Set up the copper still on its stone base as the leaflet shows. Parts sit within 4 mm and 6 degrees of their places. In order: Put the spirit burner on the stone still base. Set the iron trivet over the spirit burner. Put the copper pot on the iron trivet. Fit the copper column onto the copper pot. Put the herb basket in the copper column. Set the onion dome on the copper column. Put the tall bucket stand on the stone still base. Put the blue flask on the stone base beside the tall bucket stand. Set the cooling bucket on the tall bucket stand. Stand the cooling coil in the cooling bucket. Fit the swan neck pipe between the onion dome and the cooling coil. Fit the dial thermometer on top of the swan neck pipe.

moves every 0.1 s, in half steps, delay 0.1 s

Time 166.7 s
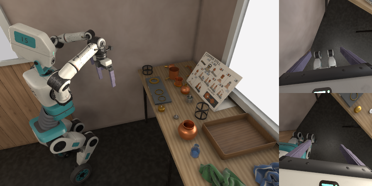C537 R438646487500600500570500429128e393604432 L404663570500600500570500429128e331610584

hold
B500500497
B500500489
B500500477
R499500498 B500500465
L501500498 B500500455
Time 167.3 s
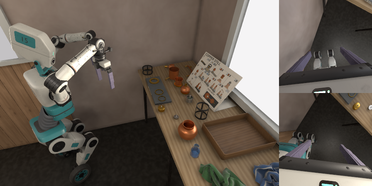C537 R437646479500600500565500424128e388604427 L408663564500600500565500424128e336610583

R499500498 B500500447
B500500439
R499500498 L499500498 B500500432
B500500427
R499500498 B500500424
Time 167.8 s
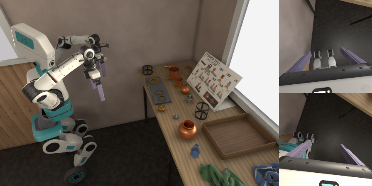C537 R426647450500600500545500411128e367604411 L418663540500600500546500411128e353610575

B500500423
B500500423
B500500425
B500500429
B500500434
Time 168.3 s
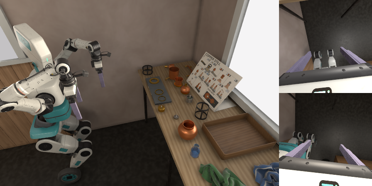C537 R405647420500600500518500402128e337604400 L423663509500600500518500402128e371610560

B500500441
B500500449
B500500459
R502500501 L501500502 B500500469
B500500481
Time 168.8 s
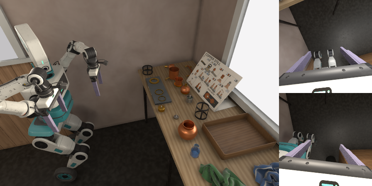C537 R388647405500600500500500400128e317604397 L421663489500600500500500400128e379610549

B500500491
R502500501 L501500502 B504500492
B512500482
R502500499 B521499468
R499502498 L503502497 B530499454
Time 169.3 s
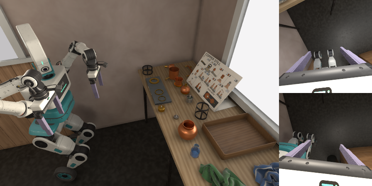C537 R385646400500600500493500400128e315604397 L425663482500600500494500400128e386610545

B536498443
B541498435
R499500498 L499500498 B545497430
B546497427
B545497428
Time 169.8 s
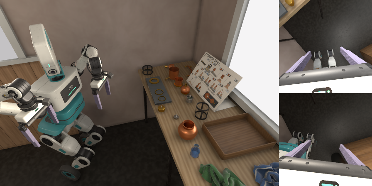C537 R379647383500600500469500405128e309604397 L437663452500600500469500405128e416610522

B543497432
B539498439
B533498448
B526499459
B517499473
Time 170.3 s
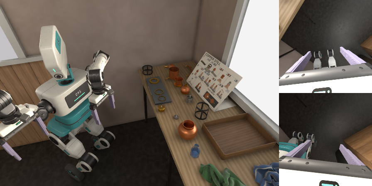C537 R370647369500600500449500414128e305604398 L442663424500600500449500414128e436610497

R502500501 L501500502 B508500487
B503500500
R501498502 B505500511
B512500520
B519501529
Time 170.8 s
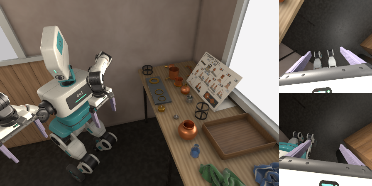C537 R375646367501600500450500413128e310604395 L446663422500600500450500413128e440610496

R504502499 L504502501 B524501537
R504500501 B529501545
B534501553
B538502560
L502500501 B542503566
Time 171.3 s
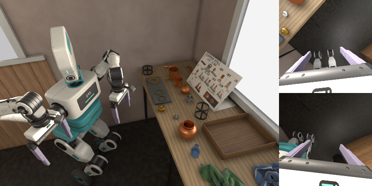C537 R413647364500600500466500406128e344604381 L473663432500600500467500406128e453610503

B545503571
R502500501 B547503575
B548504578
B550504579
B551504580
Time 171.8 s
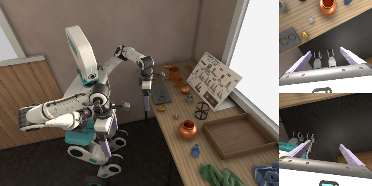C537 R472646375500600500495500400128e401604371 L510663457500600500495500400128e471610519

B550504580
B549504579
B548503577
B546503573
B543503569
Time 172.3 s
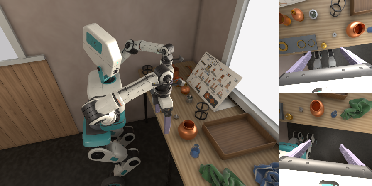C537 R527647402500600500524500403128e460604378 L539663492500600500524500403128e484610540

B540502563
B536502557
R499500498 B531501550
B526501542
B521501534
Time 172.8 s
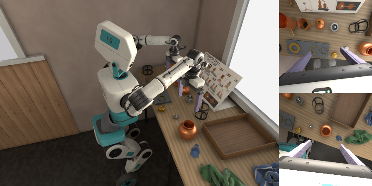C537 R559647431500600500544500410128e499604393 L553663521500600500544500410128e488610557

R498500499 L499500498 B516501525
R498500499 L499500498 B510500516
R497500497 L499500496
R499500496
hold
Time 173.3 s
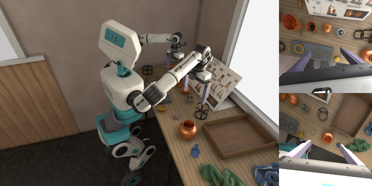C537 R566647438500600500548500412128e508604398 L555663528500600500549500413128e489610561

hold
hold
L494508493496496501460
L487518483493492504460
L475532467487486507460
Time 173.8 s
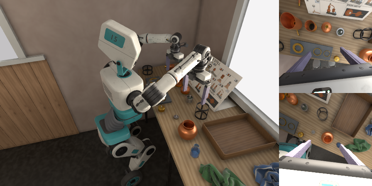C537 R566647438500600500548500412128e508604398 L554665526499600497551498414128e489610562

L465546453482480509500
L454560442476474512500
L449570433475470517474e499508533
L448574427477468521500e504514524
L448574427478466525500e511520520
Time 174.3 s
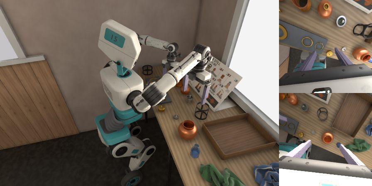C537 R566647438500600500548500412128e508604398 L542682510489597476572491431081e488612570

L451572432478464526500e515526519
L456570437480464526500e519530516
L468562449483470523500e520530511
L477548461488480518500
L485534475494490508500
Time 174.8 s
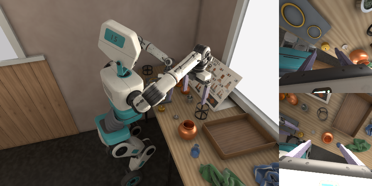C537 R566646438500600500548500412128e508604398 L532699494479587456589500455081e493619573

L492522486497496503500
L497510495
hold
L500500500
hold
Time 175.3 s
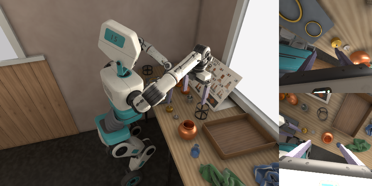C537 R566647438500600500548500412128e508604398 L530703492478587455590500457081e494621573

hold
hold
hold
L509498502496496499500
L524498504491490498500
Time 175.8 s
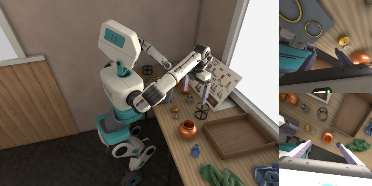C537 R566647438500600500548500412128e508604398 L531702492479586454591499458081e494621574

L545500507480478501500
L564502506472468505500
L555506506472466510500
L535508501476470512500
L515506496486480508500
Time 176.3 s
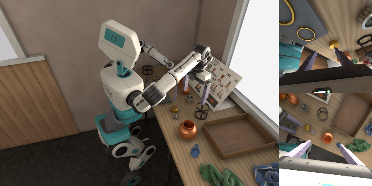C537 R566647438500600500548500412128e508604398 L544703494489573432599499483081e495632585

L505506495495492503500e501504502
hold
hold
hold
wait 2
L516498498500494500500
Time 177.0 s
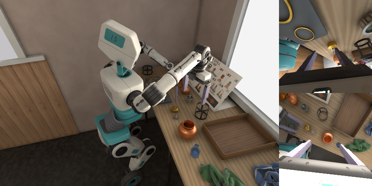C537 R566647438500600500548500412128e508604398 L544704493490571430599500486081e495633585

L530498496500486500500
L536498495500482500500
L536498495500480500500
L525500493500486500500
L511504495500494500500
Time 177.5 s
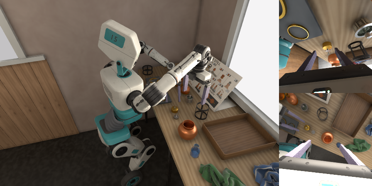C537 R566647438500600500548500412128e508604398 L552703492500571429600500500081e496632583

L501504498
hold
hold
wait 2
L500506494
L500516485
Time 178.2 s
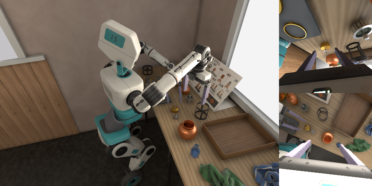C537 R566647438500600500548500412128e508604398 L553704491501571429600500501081e497632583

L500528475499498498500
L500534469
L500534467
L500530469
L500522477
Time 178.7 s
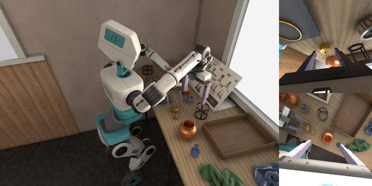C537 R566647438500600500548500412128e508604398 L553712484502571429600500502081e501636578

L499512488
L501504496
hold
L500500500
L500500500500500500460
L500500500500500500460
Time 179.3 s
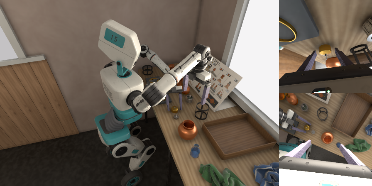C537 R566647438500600500548500412128e508604398 L553714481502571429600499502081e501637577

L500500500500500500460
L500500500500500500460
L500500500500500500460
L500500500500500500490
L500500500500500500490
L500500500500500500490
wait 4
L500486500
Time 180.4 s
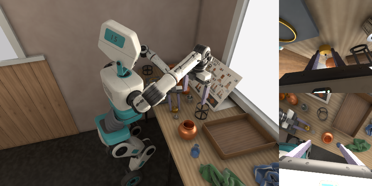C537 R566647438500600500548500412128e508604398 L553714481502571429600499502050e501638577

L498470501
L496460509500502500500e488474503
L492462525500504500500e483474515
L480464559500510500500e476484542
L469468593500516500500e464492567
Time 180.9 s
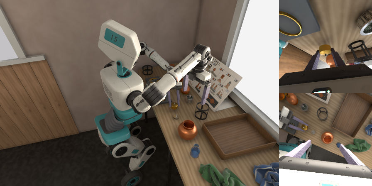C537 R566647438500600500548500412128e508604398 L550705488500571430600499499050e497632581

L462476615500518500500e456496576
L458482623501520502500
L457488625501518502500
L457492627502516501500e447508566
L458494629502516501500e447506557
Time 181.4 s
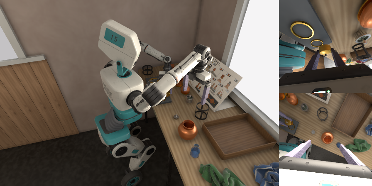C537 R566647438500600500548500412128e508604398 L539700520489571430599499483050e483633602

L460494629501516502500e447508551
L460494629500514500500e448512547
L460496629500512500500e449512542
L459496627501512502500e453514535
L459498625501512502500e460516529
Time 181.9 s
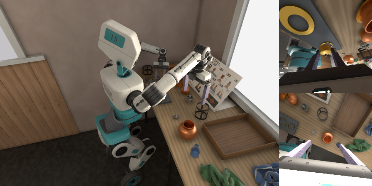C537 R566647438500600500548500412128e508604398 L528698555481571432596498472050e469635614

L462506615501510502500e469518525
L468512597500510500500e480518518
L479524561e492516510
L493530527
L498530507
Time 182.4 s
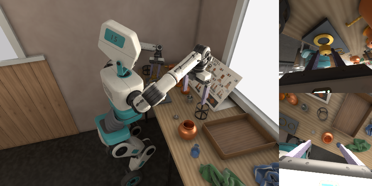C537 R566646438500600500548500412128e508604398 L521703576476571433594499465050e463640619

L501528502
L500516500
L500506500
hold
hold
hold
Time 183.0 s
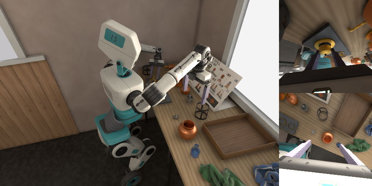C537 R566647438500600500548500412128e508604398 L521707576476571433594499465050e464642619

L500502500499500502500
L502504499
L501506498499500502500
L501506498
L500508500
L500508500
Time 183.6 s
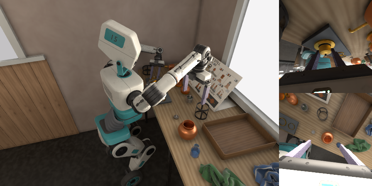C537 R566647438500600500548500412128e508604398 L521708576475570433594500465050e465643619

L500508500
L500508500
L500508500
hold
hold
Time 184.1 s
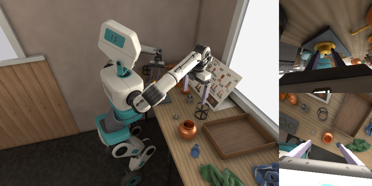C537 R566647438500600500548500412128e508604398 L521710576475570433594500465050e465644619

L500500500
hold
hold
hold
L500500500500500500516
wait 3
L501496504
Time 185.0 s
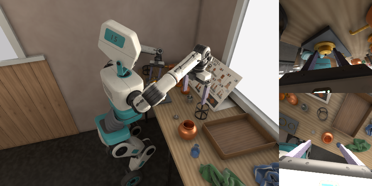C537 R566647438500600500548500412128e508604398 L521710576475570433594500465066e465644619

L505490511
L508478523
L507466533502502499500
L498458546508508498540
L475454561523516494540
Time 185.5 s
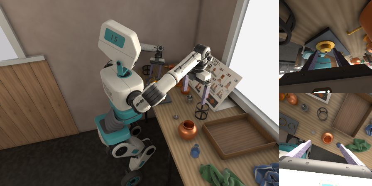C537 R566647438500600500548500412128e508604398 L522703583474572435593500463066e466642618

L459454571539520490540e462440496
L456458576546514488540e443434496
L462466576550502487540e434442499
L469474577552484486536
L476482575553470488500e427476507
